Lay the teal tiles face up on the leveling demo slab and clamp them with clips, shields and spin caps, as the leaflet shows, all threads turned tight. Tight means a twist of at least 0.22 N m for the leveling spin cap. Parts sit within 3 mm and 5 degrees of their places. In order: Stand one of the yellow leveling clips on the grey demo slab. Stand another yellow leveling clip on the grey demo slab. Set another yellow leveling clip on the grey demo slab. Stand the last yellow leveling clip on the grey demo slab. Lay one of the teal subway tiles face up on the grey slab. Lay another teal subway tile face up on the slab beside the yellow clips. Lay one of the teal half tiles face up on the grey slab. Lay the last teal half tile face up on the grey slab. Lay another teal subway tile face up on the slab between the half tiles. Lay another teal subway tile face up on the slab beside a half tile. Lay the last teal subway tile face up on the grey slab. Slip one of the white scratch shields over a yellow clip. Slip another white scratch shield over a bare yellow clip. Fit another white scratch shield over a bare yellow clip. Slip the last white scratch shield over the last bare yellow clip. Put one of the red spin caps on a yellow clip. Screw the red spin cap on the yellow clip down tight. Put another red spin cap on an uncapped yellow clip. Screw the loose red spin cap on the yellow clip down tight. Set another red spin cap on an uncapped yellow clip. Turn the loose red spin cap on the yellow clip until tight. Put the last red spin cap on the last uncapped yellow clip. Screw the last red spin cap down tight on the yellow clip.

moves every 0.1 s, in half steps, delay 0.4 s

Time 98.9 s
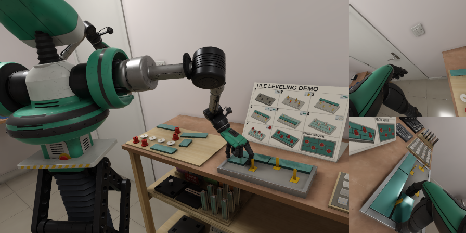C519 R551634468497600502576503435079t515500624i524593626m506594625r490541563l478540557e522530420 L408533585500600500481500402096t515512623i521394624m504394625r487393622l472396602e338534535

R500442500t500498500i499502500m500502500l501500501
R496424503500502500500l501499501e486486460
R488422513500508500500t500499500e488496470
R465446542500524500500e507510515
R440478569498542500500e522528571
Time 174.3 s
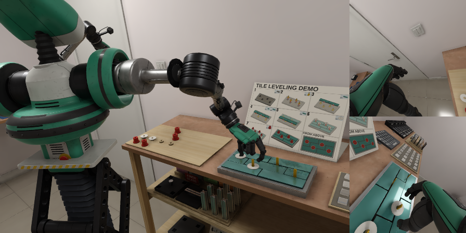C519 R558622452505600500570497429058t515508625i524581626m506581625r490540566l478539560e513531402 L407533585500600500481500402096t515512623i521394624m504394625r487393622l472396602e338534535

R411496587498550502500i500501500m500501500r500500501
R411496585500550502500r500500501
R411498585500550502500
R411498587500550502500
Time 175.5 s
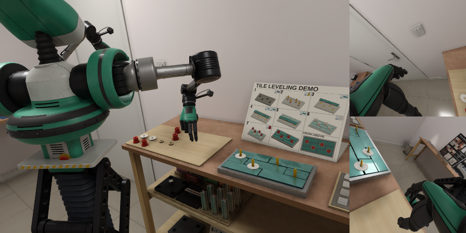C519 R508618503501600496478496402054t515512625i524582626m506581625r490540566l479539560e524535456 L408533585500600500481500402096t515512623i521394624m504394625r487393622l472396602e338534535

R411500585502550502500
R411500585500550502500
R411502585500550502500e462506556
R411502587502552502500
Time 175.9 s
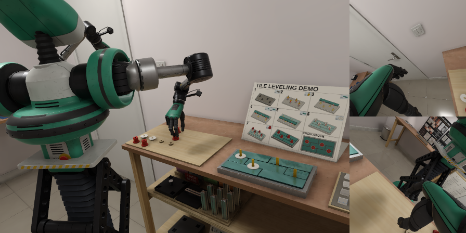C519 R491618521500600496446497416055t515512625i524582626m506581625r490540566l479539560e519537471 L408533585500600500481500402096t515512623i521394624m504394625r487393622l472396602e338534535

R411502587502552502500
R413504585502550502500
R418514578502546502500
R430526569502540502500
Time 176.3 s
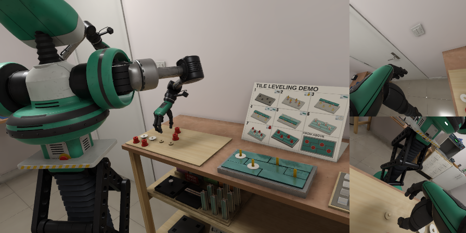C519 R473618538498600497421497439055t515512625i524582626m506581625r490540566l479539560e512540483 L408533585500600500481500402096t515512623i521394624m504394625r487393622l472396602e338534535

R454540544502526502500
R478544521502512500500
R493532505502504500500
hold
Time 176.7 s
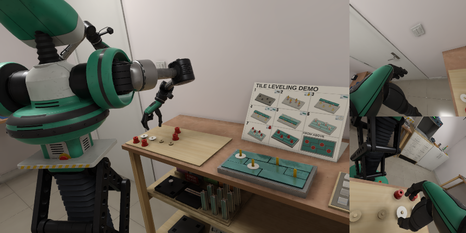C519 R457620555497600498405497468055t515512625i524582626m506581625r490540566l479539560e503542493 L407533585500600500481500402096t515512623i521394624m504394625r487393622l472396602e338533535

hold
hold
R500518500
R502536502
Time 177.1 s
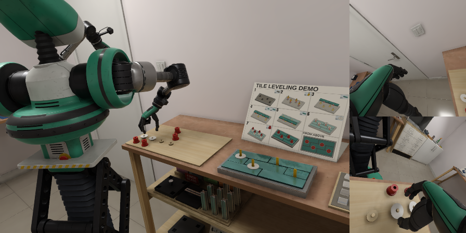C519 R453627559497600499403497476055t515512625i524582626m506581625r490540566l479539560e498547497 L407533585500600500481500402096t515512623i521394624m504394625r487393622l472396602e338533535

R502544502
R502540502
R500534500
R500528500
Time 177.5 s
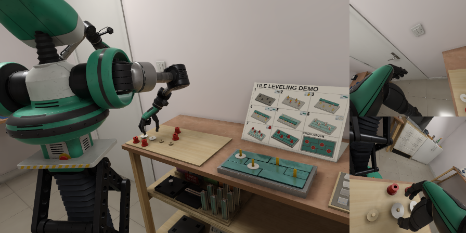C519 R453629559497600499403497476055t515512625i524582626m506581625r490540566l479539560e498547497 L407533585500600500481500402096t515512623i521394624m504394625r487393622l472396602e338533535

R500516500
hold
hold
R500504500t500503500i500497500m500497500
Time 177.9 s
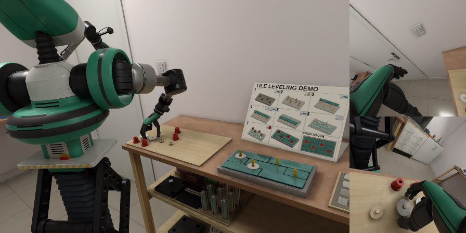C519 R453637559497600499403497476055t515512625i524582626m506581625r490540566l479539560e494552498 L408533585500600500481500402096t515512623i521394624m504394625r487393622l472396602e338533535

R500504500500500502500t500505500i500495500m500495500
Rt500505500m500495500
Ri500494500m500495500
Rt499505500i500494500m500495500
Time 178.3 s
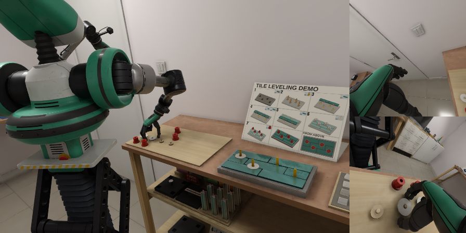C519 R453638560498600499403498476055t515511625i524582626m506581625r490540566l479539560e493553498 L407533585501600500481500402096t515512623i521394624m504394625r487393622l472396602e338533535

Ri500494500m500495500
Rt499500500i500494500m500495500
Ri500494500m500495500
Ri500498500m500495500
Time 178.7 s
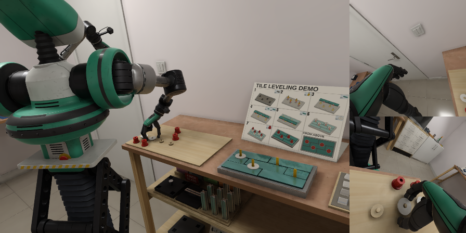C519 R453638560497600500403498476048t516513625i524575626m506575625r490540566l479539560e494553498 L408533585500600500481500402096t515512623i521394624m504394625r487393622l472396602e338534535

Rm500495500
Rt499502500i499497499m500499500
Rt500507500i499494499m500499499r500500499l500500499
Rt500511499i499492498m500497498r500500497l500500498
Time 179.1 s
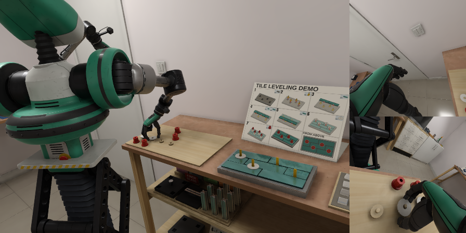C519 R453638560497600500403497476043t516512625i524569626m506569625r490540566l479539560e494553498 L407533585500600500481500402096t515512623i521394624m504394625r487393622l472396602e338533535

Rt500514498i499492498m500495498l500500497
Ri499492498r500500497
Rt500511499i499490498m500494499r500500497l501500497
R502502500r500500497
